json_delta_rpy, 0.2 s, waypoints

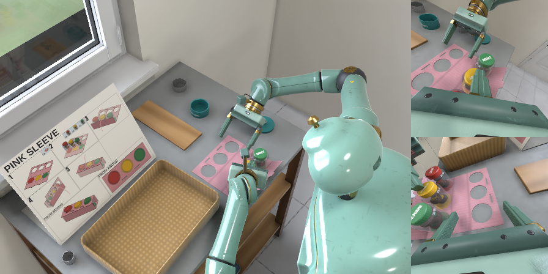R 471 -361 25, 25 78 -57, 94 -33 -4, 102. L 379 -247 78, 7 -84 -53, -100 -7 -1, 0. Base. Camera 243 558 1189, 22 -60 -77, -94 -34 -1

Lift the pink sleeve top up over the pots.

{"right": {"position": {"x": 0.6, "y": -0.2, "z": -1.8}, "rotation": {"roll": 0.0, "pitch": 0.1, "yaw": 0.0}}, "left": {"position": {"x": 1.2, "y": 0.1, "z": -13.9}, "rotation": {"roll": 2.0, "pitch": 0.7, "yaw": 0.2}}}
